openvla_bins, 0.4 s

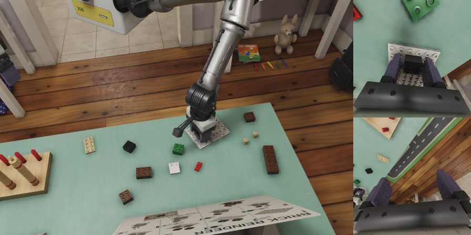R -496 -127 786, 5 62 78, -85 -38 36, 94. L 81 51 955, 4 63 78, -52 -65 55, 46. Base. Camera 805, -5 -62 -78

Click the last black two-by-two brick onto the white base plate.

128 128 128 128 128 128 255 101 110 98 127 121 119 126 128 128 128
